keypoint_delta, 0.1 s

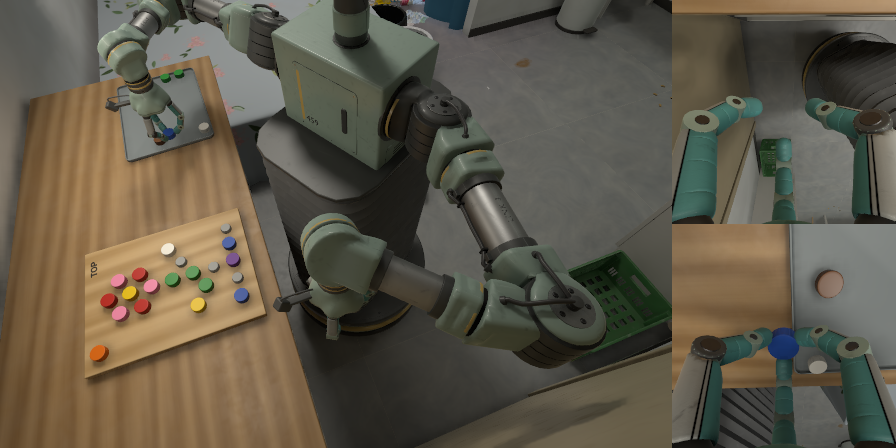R -494 714 755, -1 100 1, 20 0 98, 26, tips 0 -21 145, 18 10 146, -18 11 146. L -20 660 224, 0 100 0, -77 0 64, 48, tips 0 32 146, 28 -16 147, -27 -16 147. Base. Camera 1574, -3 85 53, 100 4 0

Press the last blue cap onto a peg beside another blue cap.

R540500441505500514500501485t500508496i488494494m511493494 L500500500504500498497500503t500501500i500500499m499500499 B500500500
